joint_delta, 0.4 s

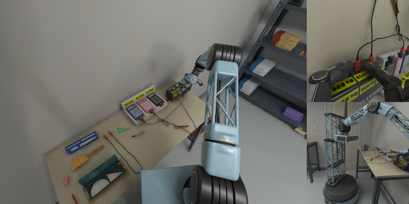R joints 19 64 3 66 19 80 -149, 779 -124 920, -33 48 -81, -45 68 58, 20, tips 0 -22 176, 30 124 157, 0 21 178, -30 124 157. Torso joints 590. Base. Camera 18 196 1737, 64 -7 -76, -10 -99 0

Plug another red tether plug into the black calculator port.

R499406493640506443479499t500500500i500500500m500500500r500500500
